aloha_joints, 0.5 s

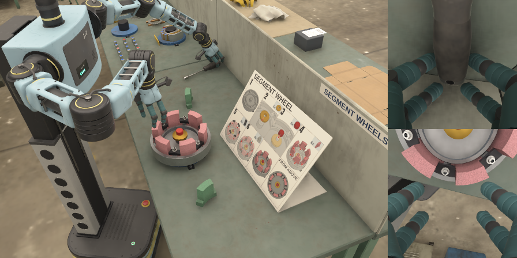R joints 91 35 -95 124 -92 86 -45, 346 -64 205, 0 0 -100, 70 -71 0, 58, tips 19 -37 131, 19 37 131, -19 36 131, -19 -36 131. L joints 74 68 -114 58 84 -32 -44, 497 638 27, 33 30 -89, -68 74 0, 29, tips 19 23 131, 19 -22 131, -19 -18 129, -19 18 130. Torso joints 776. Base. Camera 673 -928 919, -16 74 -65, 99 15 -7
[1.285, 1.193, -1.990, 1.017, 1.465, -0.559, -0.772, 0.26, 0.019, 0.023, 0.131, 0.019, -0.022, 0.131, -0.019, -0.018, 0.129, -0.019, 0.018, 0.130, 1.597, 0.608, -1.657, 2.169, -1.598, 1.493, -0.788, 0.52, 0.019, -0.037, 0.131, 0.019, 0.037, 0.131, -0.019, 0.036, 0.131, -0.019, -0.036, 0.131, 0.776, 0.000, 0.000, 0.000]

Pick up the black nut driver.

[1.341, 1.247, -1.983, 1.097, 1.408, -0.612, -0.743, 0.12, 0.019, 0.015, 0.129, 0.019, -0.012, 0.129, -0.019, -0.012, 0.128, -0.019, 0.012, 0.128, 1.597, 0.609, -1.657, 2.170, -1.598, 1.493, -0.788, 0.51, 0.019, -0.037, 0.131, 0.019, 0.037, 0.131, -0.019, 0.036, 0.131, -0.019, -0.037, 0.131, 0.776, 0.000, 0.000, 0.000]
